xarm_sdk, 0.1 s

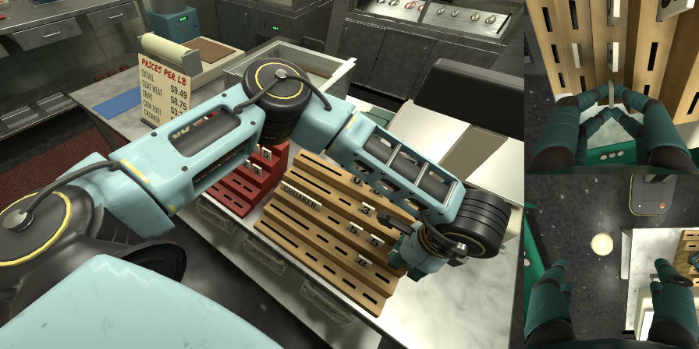R 375 -426 339, 0 0 -100, 0 100 0, 112, tips 19 -66 131, 19 66 131, -19 66 131, -19 -66 131. L 444 -70 107, 21 0 -98, 98 0 21, 1, tips 19 8 130, 19 -9 131, -19 -5 130, -19 6 130. Base. Head 39 50. Camera 113 46 599, 50 40 -77, 63 -78 0
right.set_servo_cartesian([375.4, -426.1, 339.5, 179.9, -0.1, 180.0])
right.set_gripper_position(850)
right.move_thumb(18.6, -65.8, 131.2)
right.move_index(18.6, 65.7, 131.2)
right.move_middle(-18.6, 65.7, 131.2)
right.move_ring(-18.6, -65.7, 131.2)
left.set_servo_cartesian([443.9, -69.7, 106.6, 168.1, -0.2, 90.2])
left.set_gripper_position(5)
left.move_thumb(18.7, 7.5, 130.3)
left.move_index(18.6, -9.3, 130.6)
left.move_middle(-18.6, -5.3, 130.1)
left.move_ring(-18.6, 5.6, 130.0)
base.move(0.0, 0.0, 0.0)
head.move(39.0, 50.1)

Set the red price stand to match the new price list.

left.set_servo_cartesian([444.2, -69.8, 106.7, 168.1, -0.1, 90.2])
left.set_gripper_position(0)
left.move_thumb(18.7, -4.4, 124.9)
left.move_index(18.6, 9.7, 120.8)
left.move_middle(-18.6, 10.6, 120.9)
left.move_ring(-18.6, -10.3, 120.9)
base.move(0.0, -0.2, 0.0)
